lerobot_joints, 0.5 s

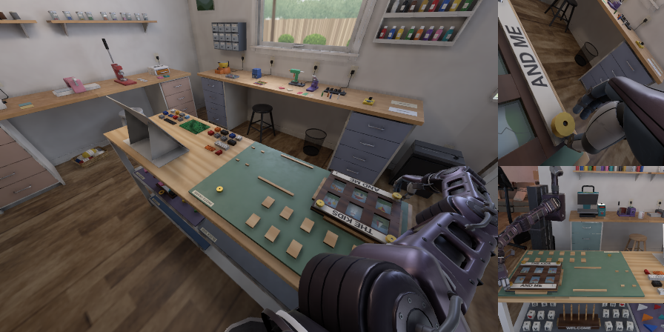R joints 124 113 -115 25 105 -53 -47, 69 -782 56, 0 0 -100, 67 -74 0, 28, tips 11 19 105, 20 59 105, 6 59 105, -8 34 55, -18 32 50. Torso joints 635. Base. Camera 117 -58 565, 59 -48 -66, -63 -77 0
{"j1.pos": 124.0, "j2.pos": 113.2, "j3.pos": -115.3, "j4.pos": 25.2, "j5.pos": 105.3, "j6.pos": -52.9, "j7.pos": -47.1, "grip.pos": 34, "thumb_x.pos": 11.3, "thumb_y.pos": 18.8, "thumb_z.pos": 104.8, "index_x.pos": 19.7, "index_y.pos": 58.8, "index_z.pos": 105.4, "middle_x.pos": 5.5, "middle_y.pos": 58.9, "middle_z.pos": 104.8, "ring_x.pos": -8.4, "ring_y.pos": 33.9, "ring_z.pos": 55.4, "little_x.pos": -17.6, "little_y.pos": 32.4, "little_z.pos": 49.6, "t1.pos": 635.1, "forward.pos": 0.0, "left.pos": 0.0, "turn_left.pos": 0.0}

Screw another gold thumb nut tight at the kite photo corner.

{"j1.pos": 113.9, "j2.pos": 119.2, "j3.pos": -113.2, "j4.pos": 40.7, "j5.pos": 107.7, "j6.pos": -49.6, "j7.pos": -41.1, "grip.pos": 33, "thumb_x.pos": 13.3, "thumb_y.pos": 19.2, "thumb_z.pos": 104.9, "index_x.pos": 20.1, "index_y.pos": 59.1, "index_z.pos": 105.8, "middle_x.pos": 5.4, "middle_y.pos": 58.3, "middle_z.pos": 104.7, "ring_x.pos": -8.5, "ring_y.pos": 33.8, "ring_z.pos": 55.3, "little_x.pos": -17.2, "little_y.pos": 32.5, "little_z.pos": 49.4, "t1.pos": 635.5, "forward.pos": 0.2, "left.pos": 0.0, "turn_left.pos": 0.0}
